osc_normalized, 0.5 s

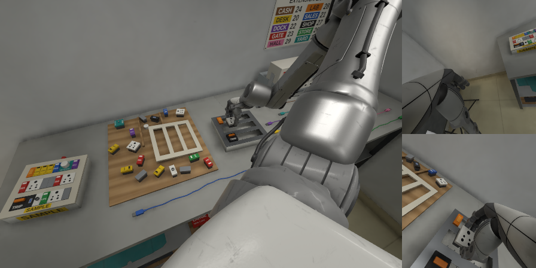R 360 -648 100, -1 1 -100, 81 -58 -1, 41, tips 14 21 134, 26 78 135, 7 78 135, -11 47 60. L 406 561 310, 0 0 -100, -100 0 0, 104, tips 9 10 133, 25 -112 135, 6 -113 135, -11 -113 131. Base. Head -52 46. Camera 101 -64 643, 42 -55 -72, -79 -61 0

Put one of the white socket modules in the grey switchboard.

[-0.005, 0.000, -0.104, 0.073, 0.103, 0.000, 0.52, 0.006, 0.107, -0.031, -0.004, -0.049, -0.012, -0.003, -0.055, -0.018, 0.000, -0.007, 0.006, 0.000, 0.000, 0.000, 0.000, 0.000, 0.000, -1.00, 0.000, 0.000, 0.000, 0.000, 0.000, 0.000, 0.000, 0.000, 0.000, 0.000, 0.000, 0.000, 0.000, 0.000, 0.000, 0.000, 0.000]
